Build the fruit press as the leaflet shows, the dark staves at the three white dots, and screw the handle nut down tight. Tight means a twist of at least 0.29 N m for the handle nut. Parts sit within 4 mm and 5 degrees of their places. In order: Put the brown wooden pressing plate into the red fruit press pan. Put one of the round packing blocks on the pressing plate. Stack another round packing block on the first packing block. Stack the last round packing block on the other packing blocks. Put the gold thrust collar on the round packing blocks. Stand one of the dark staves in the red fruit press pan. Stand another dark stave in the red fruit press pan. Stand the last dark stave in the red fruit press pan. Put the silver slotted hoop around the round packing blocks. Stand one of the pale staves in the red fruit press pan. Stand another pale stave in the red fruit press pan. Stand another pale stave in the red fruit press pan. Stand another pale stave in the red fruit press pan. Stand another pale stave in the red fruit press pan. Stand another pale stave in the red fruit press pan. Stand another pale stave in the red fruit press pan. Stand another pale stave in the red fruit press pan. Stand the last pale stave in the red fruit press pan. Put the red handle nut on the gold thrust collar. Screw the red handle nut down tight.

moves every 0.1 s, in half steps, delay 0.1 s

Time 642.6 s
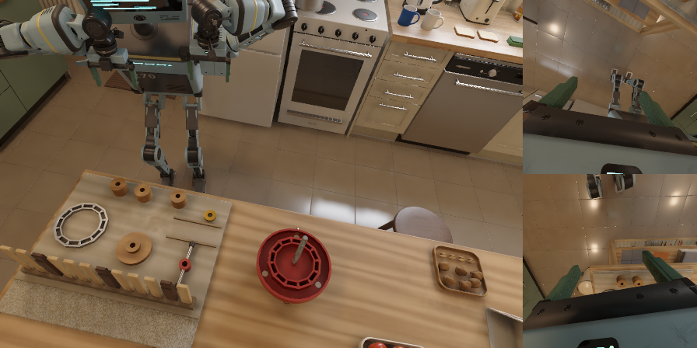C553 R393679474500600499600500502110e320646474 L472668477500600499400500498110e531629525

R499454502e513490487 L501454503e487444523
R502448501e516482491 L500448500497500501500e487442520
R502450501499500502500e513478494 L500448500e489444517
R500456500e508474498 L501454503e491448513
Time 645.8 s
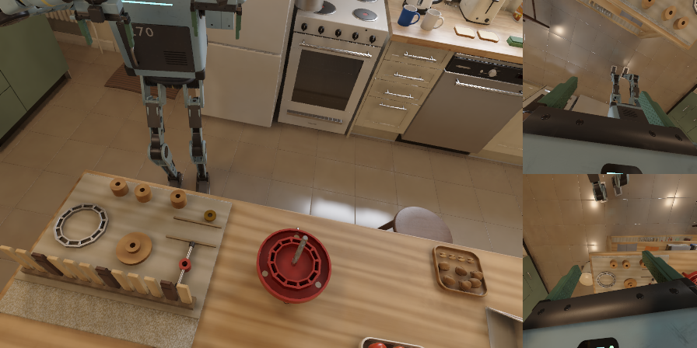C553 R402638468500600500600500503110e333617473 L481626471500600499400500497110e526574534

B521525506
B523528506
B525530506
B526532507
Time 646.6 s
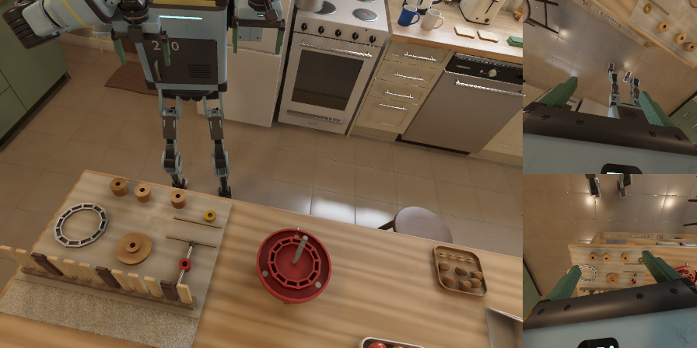C553 R433638447500600500600500507110e362617450 L511626453500600499400500493110e553574519

B532538509
B532539509
B533540509
B533540509
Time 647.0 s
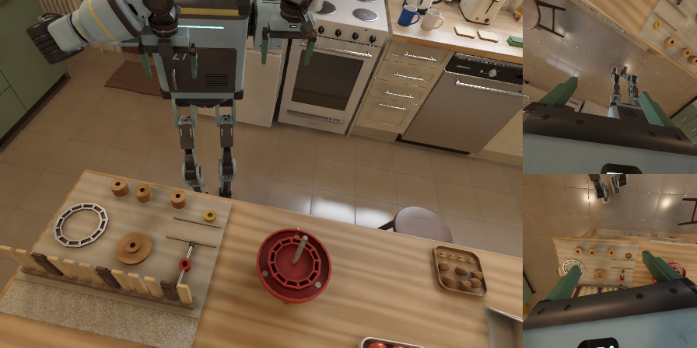C553 R451638435500600500600500510110e383617435 L529626444500600499400500490110e571574509

B533540509
B533539509
B532539509
B531538509
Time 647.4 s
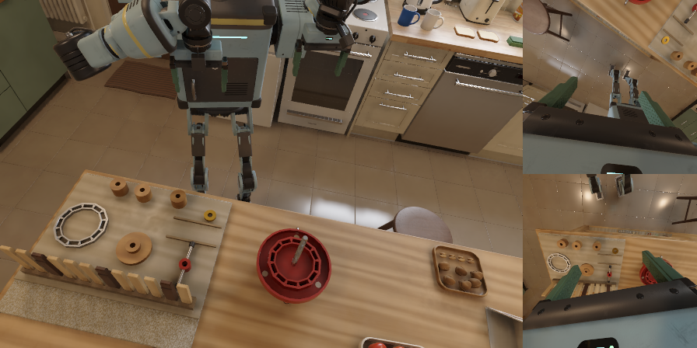C553 R475638421500600500599501513110e404617421 L553627432500600499401500487110e590574500

B530537508
B530536508
B529535508
B527533508
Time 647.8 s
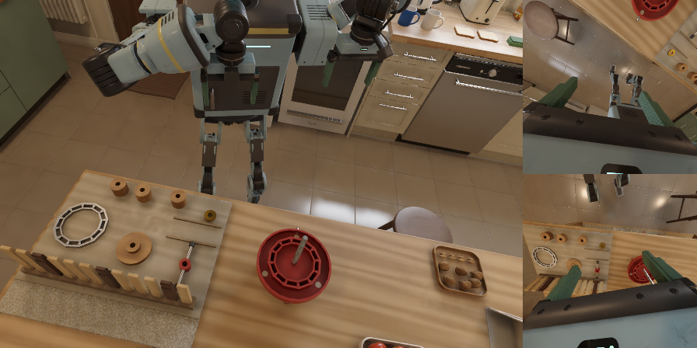C553 R492638411500600500599501515110e424617408 L570626424500600499401500485110e609574491

B525530507
B524528507
B522526506
B520524505
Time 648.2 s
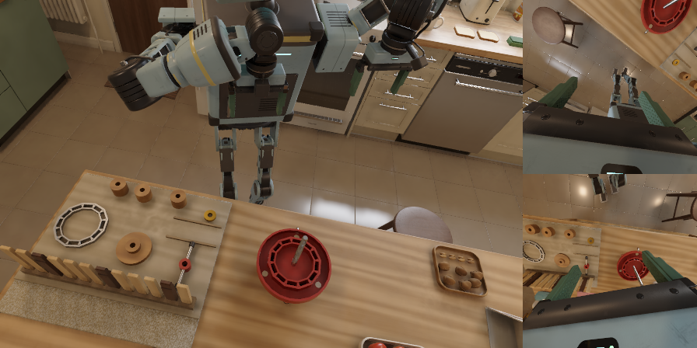C553 R511638401500600500599501517110e441617397 L588626416500600499402500483110e624574485

B517521505
B515518505
B513515504
B511513503
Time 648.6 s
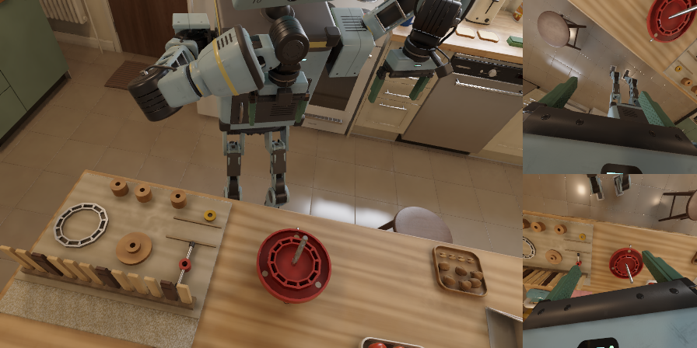C553 R522638396499600500598501519110e453617390 L600627411500600499402500481110e634574481

B508510502
B505506501
B502503500
hold
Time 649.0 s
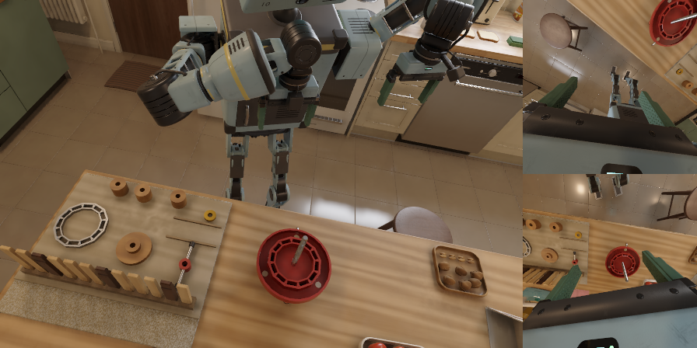C553 R527638393499600500598501519110e459617387 L604627409500600499402500481110e639574479

hold
hold
hold
hold
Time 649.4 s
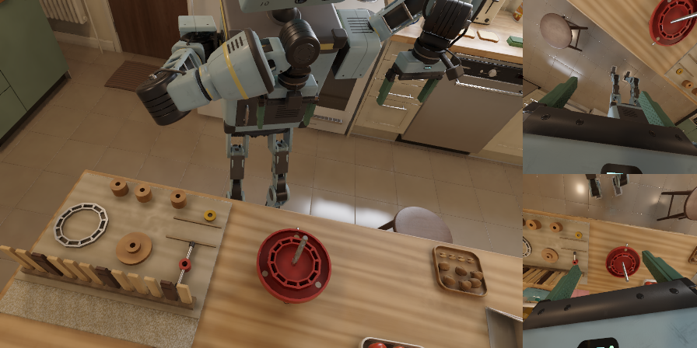C553 R527638393500600499598500519110e459617387 L604626410500600499402500481110e640574479

hold
hold
R482502495503506499460e478492504
R460508488506514502500e449484512
R432528479513528502500e414482522
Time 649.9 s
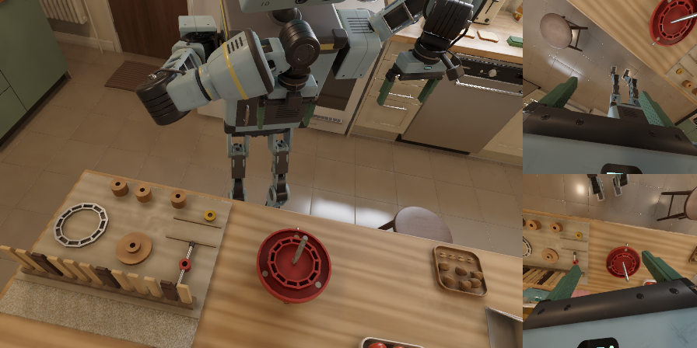C553 R525638393499600500598500518102e457617387 L604626410500600499402500481110e640574478

R411550475522542500500e389482534
R402568471526548498500e382506537
R402570471524548497500e390536535
R402574471522548496500
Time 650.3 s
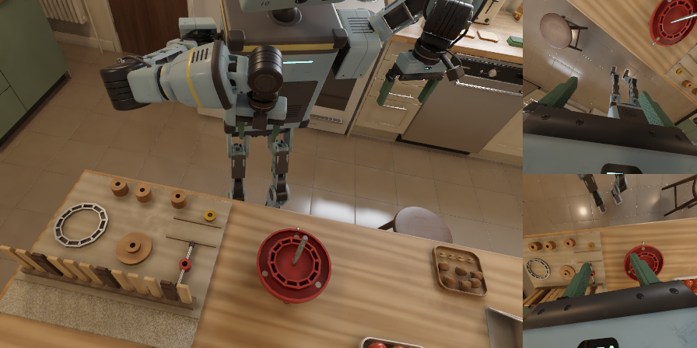C553 R508648388501599514600500490070e435615393 L604627409500600499402500481110e640574478

R405576470522546493500
R405578470520546492500
R406578469520544492500
R408578468519544489500
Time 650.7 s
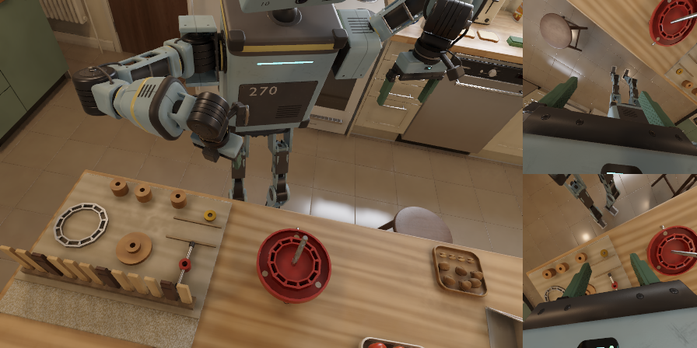C553 R488664381514595528590500456070e414628402 L604626409500600499402500481110e640574479

R408578468518544488500
R410578469514544486500
R411580467513544484500
R411582467513542484500
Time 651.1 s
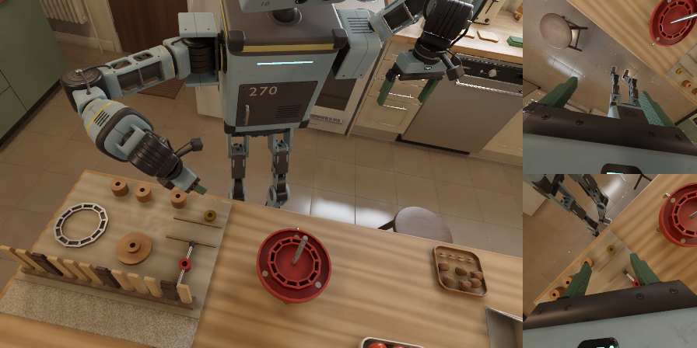C553 R468681374533588533571500429070e401638414 L604626409500600499402500481110e640574479

R411582465511542483500
R413582464509544482500
R413582464508544481500
R413584464508544481500
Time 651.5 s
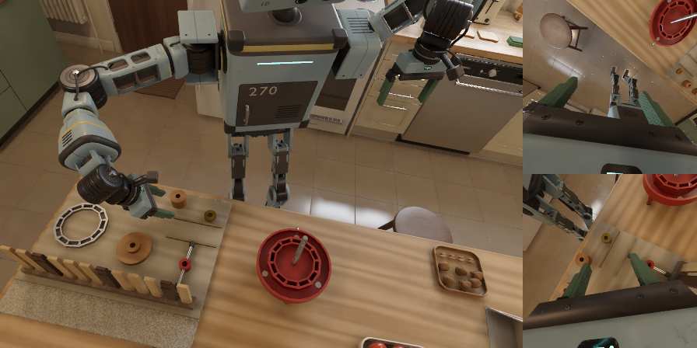C553 R450698366554580527545500411070e394644423 L604626409500600499402500481110e640574479

R415584465506542480500
R418586465503542481500e509530494
R427582466501540481500
R447568475499526487500
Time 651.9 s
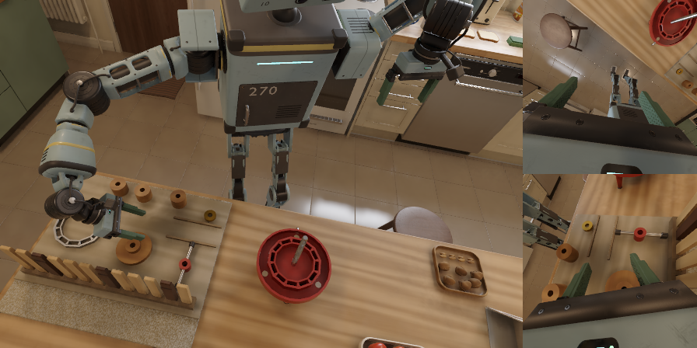C553 R431716358572569511514501401070e395651424 L604626409500600499402500481110e640574479

R470548487501512496500
R489524495
R498508499
hold
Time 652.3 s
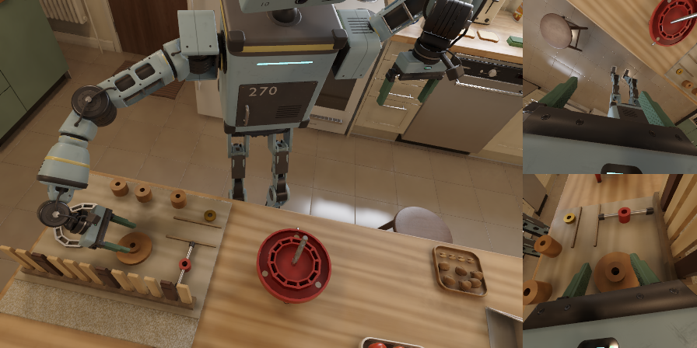C553 R423727355577564501501501400070e399657420 L604626409500600499402500481110e640574479

hold
hold
R502512497
R503526495
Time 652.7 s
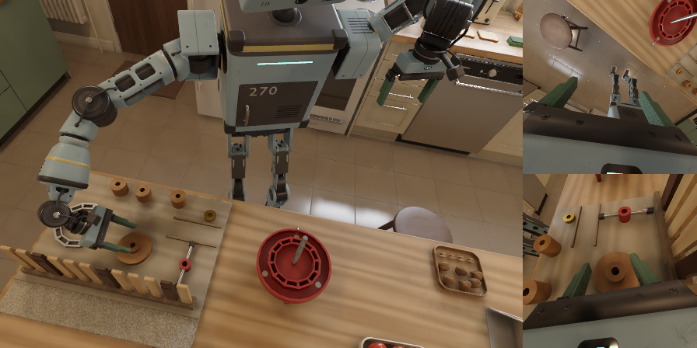C553 R423728355577564501501500400070e399658420 L604626409500600499402500481110e640574478

R503536495
R502540497
R501538498
R500532500497500501500
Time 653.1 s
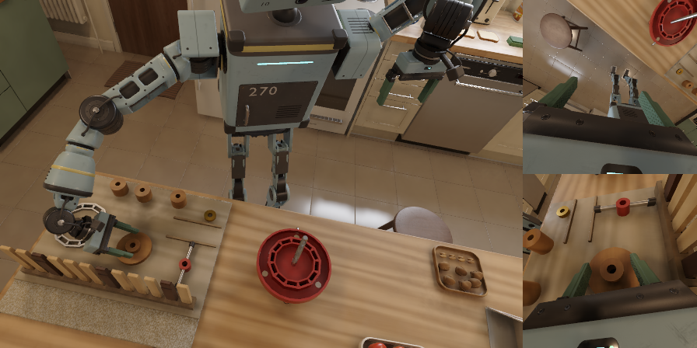C553 R424735354577564501501501400070e403662417 L604626409500600499402500481110e640574478

R500518500
hold
hold
R500500500502500501460
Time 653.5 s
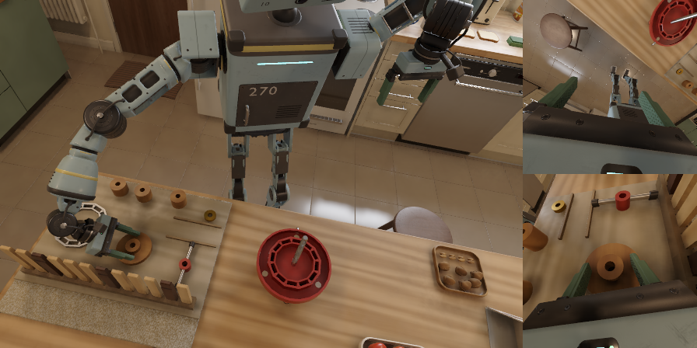C553 R424739354577564500501499400070e405665416 L604626410500600499402500481110e640574478

R500500500500500500460
R500500500500500500460
R500500500500500500460
R500500500500500500490
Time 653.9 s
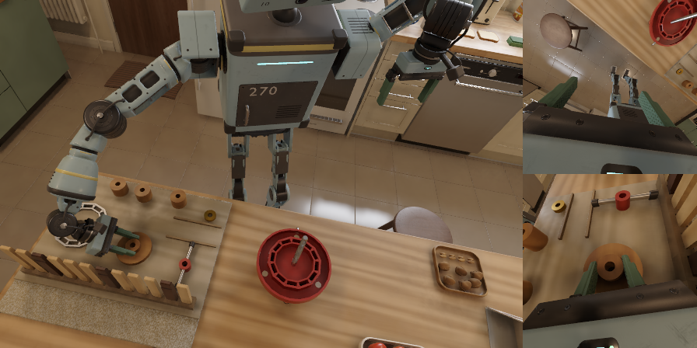C553 R424739354576564501501500400043e405665416 L604626409500600499402500481110e640574478

R500500500500500500490
R500496500500500500490
R503482499
R508464498
R531446497
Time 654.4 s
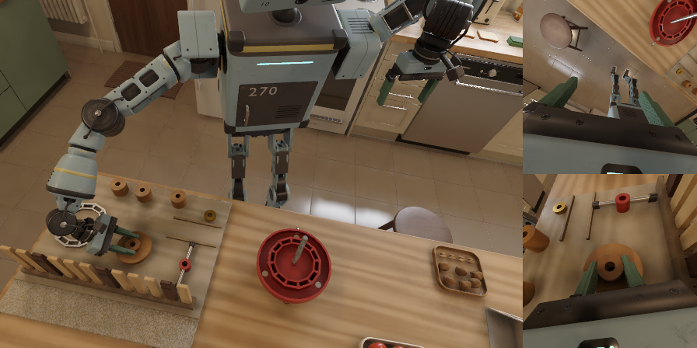C553 R424736353576565501501499400043e404664417 L604626409500600499402500481110e640574478

R557434494501498498500
R579428493
R594428493
R601428493498498499500e489464505
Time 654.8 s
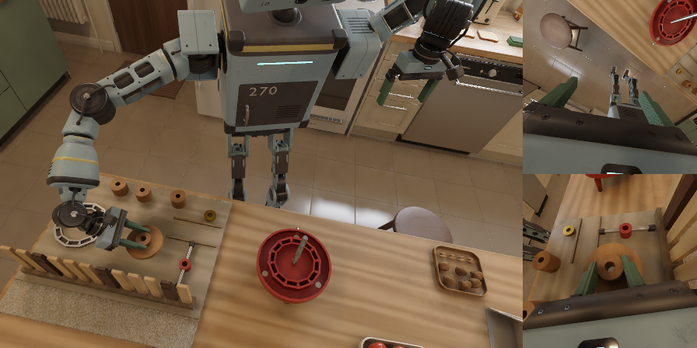C553 R438722353576564502502500400043e398656421 L604626409500600499402500481110e640574478

R601430493
R601432493
R601436493500498500500
R602434491
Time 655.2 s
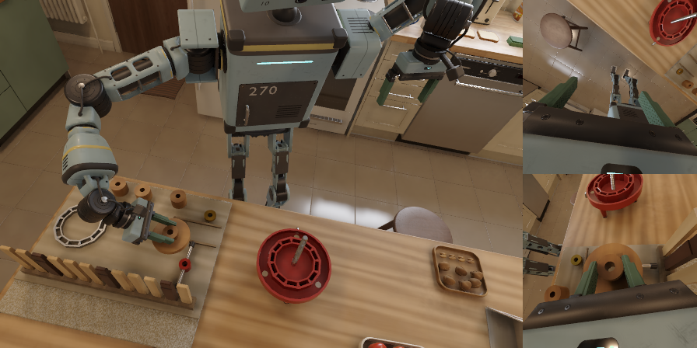C553 R460708352576565502503500400043e397650421 L604627409500600499402500481110e640574478

R604436492501498498500
R606438491499498497500e525482462
R606440491498498499500
R605440493500498500500
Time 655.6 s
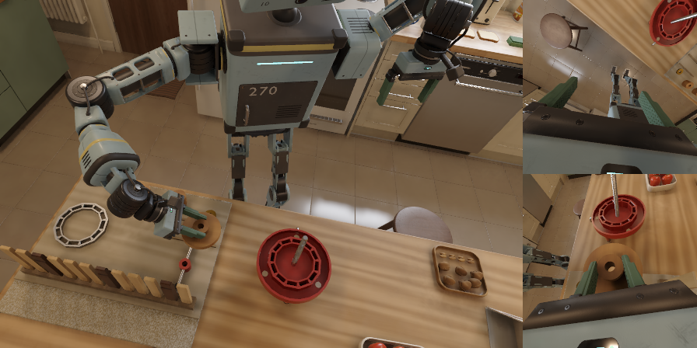C553 R482694350577564503505499400043e401646415 L604627409500600499402500481110e640574478

R608440493500498500500
R608444493498498499500
R609446491498498499500
R606452491500498500500e562474450
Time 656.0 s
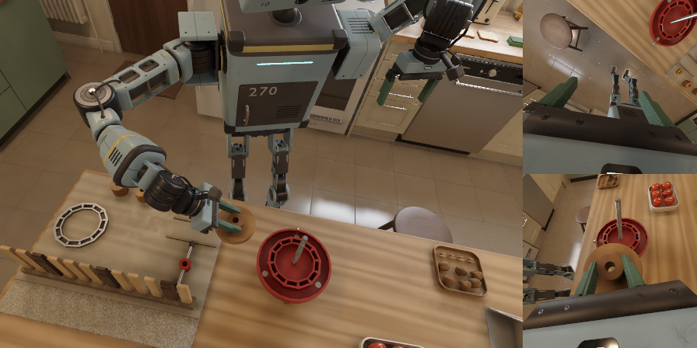C553 R505682349576565504507499400043e410643404 L604626409500600499402500481110e640574478

R598462493500498500500e563474455
R574480496
R547498498
R520506499
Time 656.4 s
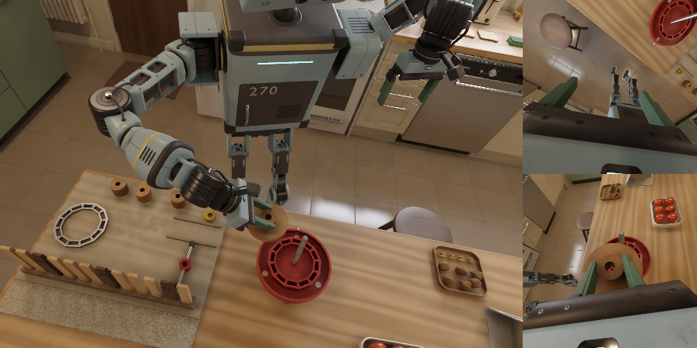C553 R524676348576565505508499400043e423638395 L604626409500600499402500481110e639573479

R504502498
hold
hold
hold
R521498494
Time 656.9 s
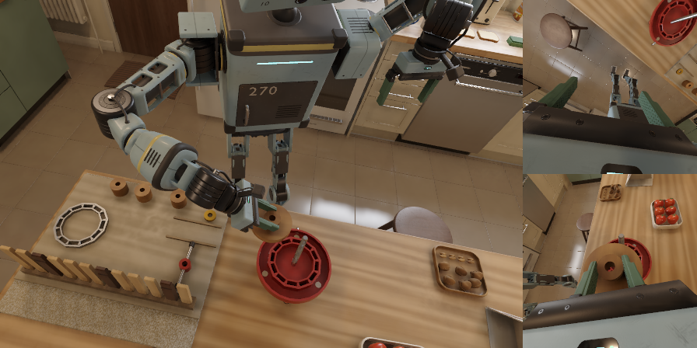C553 R526676348576565505508499400043e425639394 L604626409500600499402500481110e640574479

R542498487
R558498481
R565498478
R569500479
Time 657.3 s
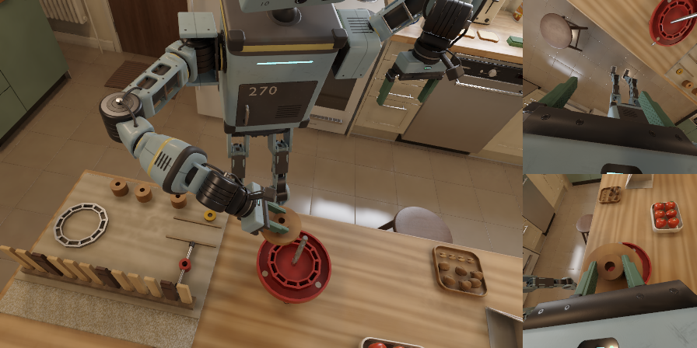C553 R533676345576565506508499400043e432639391 L604626409500600499402500481110e640574479

R567502479500500500500
R550508483
R531516489
R512520496
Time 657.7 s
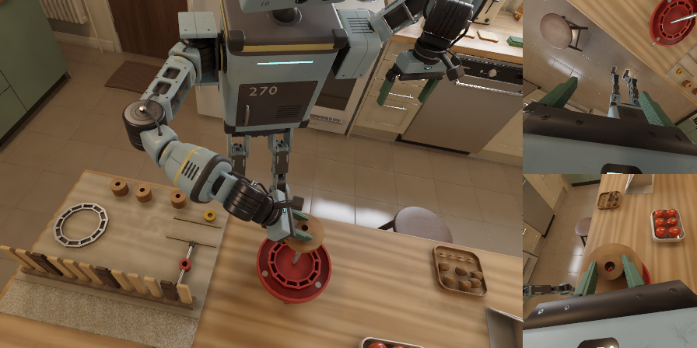C553 R547677341576565506508500400043e445639386 L604626409500600499402500481110e640574479

R503522499
R500524500
R500530500e503506499
R500544500e503514499
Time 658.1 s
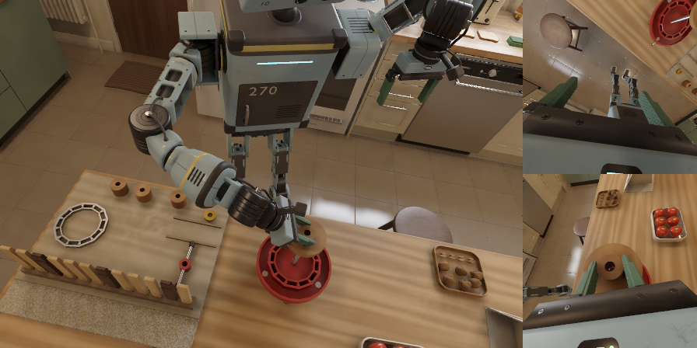C553 R549682341576565506508499400043e447642386 L604626409500600499402500481110e640574479

R500558500499500502500
R499568502
R498566499
R497570501
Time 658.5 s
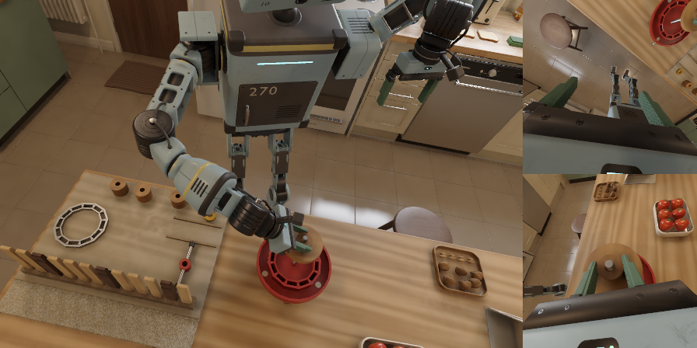C553 R549693341576565506508499400043e448647386 L604626409500600499402500481110e640574478

R499568502
R500568500
R500568500
R500568500
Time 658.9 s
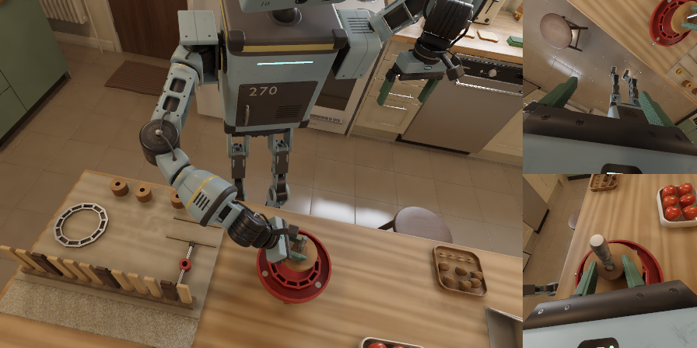C553 R549706341576565506508499400043e451656387 L604626409500600499402500481110e640574479

R500566500
R500560500
R499550502
R500534500
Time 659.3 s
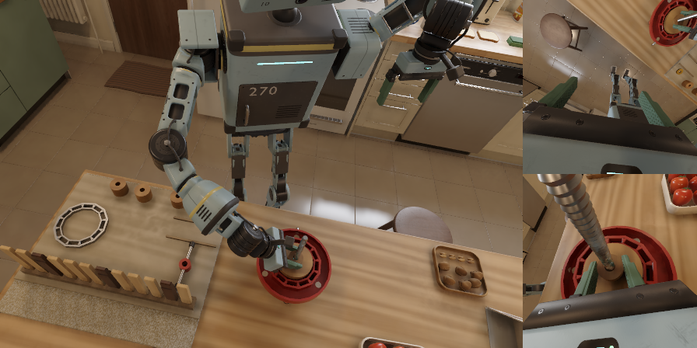C553 R548723340576565506508499400043e454665389 L604626409500600499402500481110e640574478

R500522500
hold
R499508502
hold
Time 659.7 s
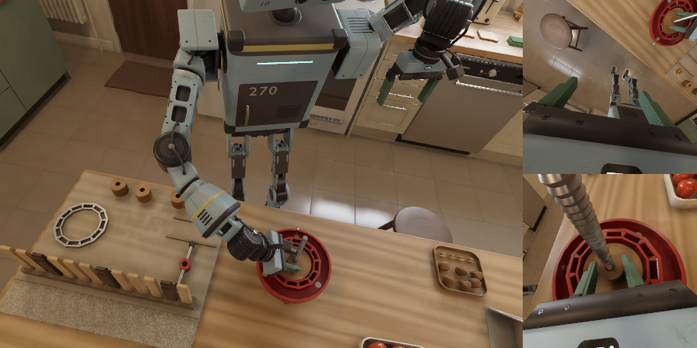C553 R549727340576565506508500400043e456668390 L604626410500600499402500481110e640574479

hold
R499508502501500503533
hold
hold
hold
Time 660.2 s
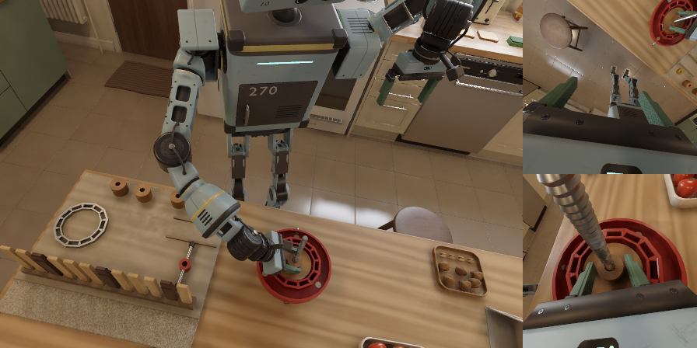C553 R549727340576565506508500400059e456668390 L604627410500600499402500481110e640574478

hold
hold
R496504499
R481492499
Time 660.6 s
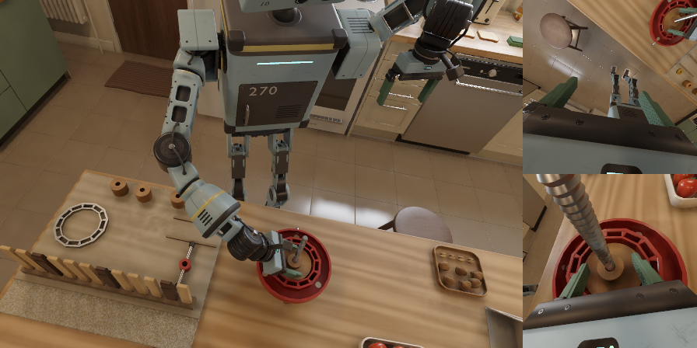C553 R549727340576565506508500400076e456668390 L604626410500600499402500481110e640574478

R464476500
R447464503498502499500
R434464516
R414474539500506500500e396466522
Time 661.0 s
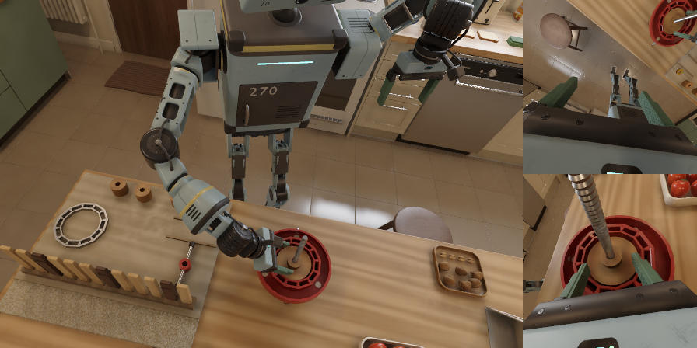C553 R540722341576565505507499400076e448665390 L604626409500600499402500481110e640574479

R398482557500510500500
R390488568501512498500
R392494572501510498500
R391498574501510498500
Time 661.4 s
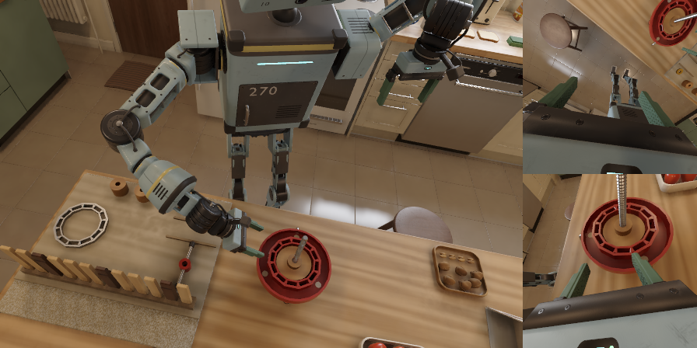C553 R518718353576565499499499400076e423658398 L604626409500600499402500481110e640574479

R391500574503510499500
R393502575502510501500
R393504575500510500500
R393506578501510498500
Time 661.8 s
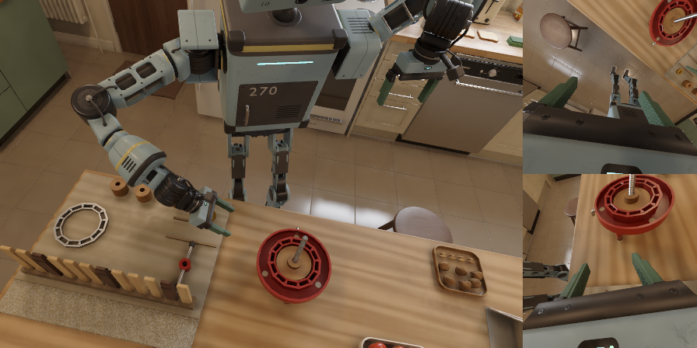C553 R494718369576565493491499400076e401653416 L604626409500600499402500481110e640574479

R393508578501512498500
R393512575500512500500
R394514576500510500500
R397520576502510501500
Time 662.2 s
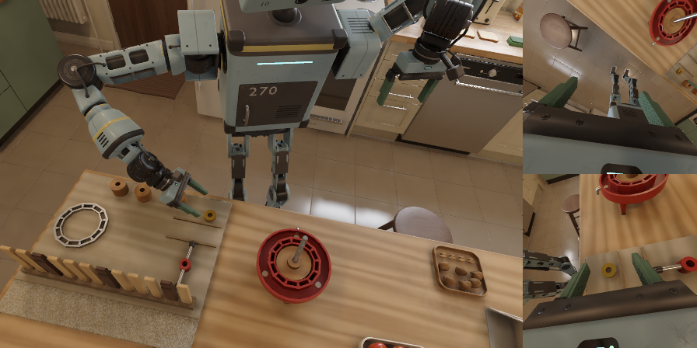C553 R471720385575564486482499402076e387646439 L604626410500600499402500481110e640574479

R404526568502510501500
R428528551500508500500e491480554
R455528532
R481518514
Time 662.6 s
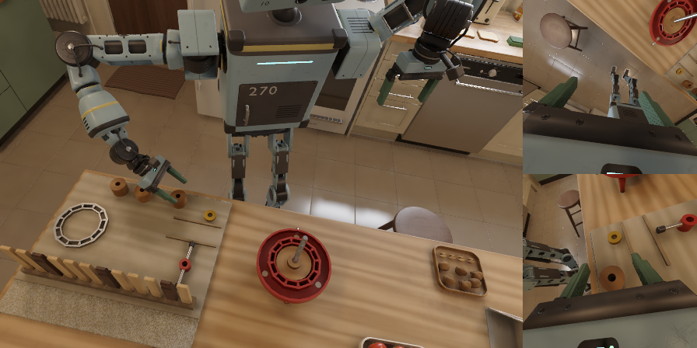C553 R453725398574564480475499403076e382638456 L604626410500600499402500481110e640574479

R494510506502500501500
hold
hold
hold
